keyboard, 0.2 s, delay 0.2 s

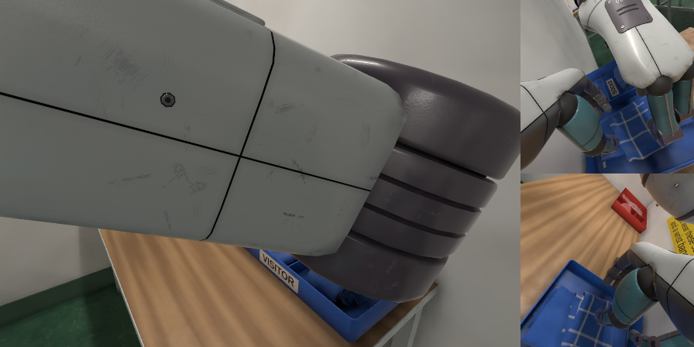R 51 329 693, 11 99 3, -58 4 81, 47, tips 21 24 154, 30 92 155, 6 92 154. L 126 330 743, -7 99 -9, -59 4 81, 47, tips 21 -24 153, 30 -92 155, 6 -92 155. Base. Camera 477, 0 36 93, 100 -1 0

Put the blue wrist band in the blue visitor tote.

R> a3 r5 s21 i2 z7 thumb 0 -5 0 index 0 5 0 middle 0 4 0 L> a12 r10 w12 i1 z7 thumb 0 6 0 index 0 -5 0 middle 0 -5 0
